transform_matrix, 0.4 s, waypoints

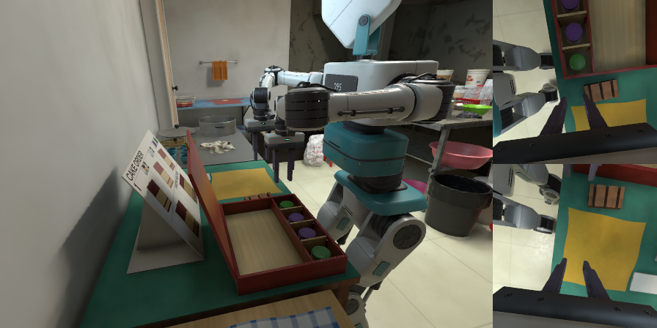R 350 -217 882, 0 0 -100, 100 9 0, 40. L 312 -15 872, 0 1 -100, 100 9 0, 40. Base. Camera 552 766 1260, -13 -92 -38, -99 15 -2
right matrix: -0.092 0.996 0.002 0.350 0.996 0.092 0.002 -0.217 0.002 0.002 -1.000 0.882; gripper: 0.040
left matrix: -0.092 0.996 -0.002 0.312 0.996 0.092 0.007 -0.015 0.007 -0.002 -1.000 0.872; gripper: 0.040
base: 0.000 0.000 0.000

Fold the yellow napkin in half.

right matrix: -0.092 0.996 0.001 0.351 0.996 0.092 0.000 -0.216 0.000 0.001 -1.000 0.882
left matrix: -0.092 0.996 -0.002 0.312 0.996 0.092 0.005 -0.014 0.005 -0.002 -1.000 0.872
base: -0.007 0.000 -0.046
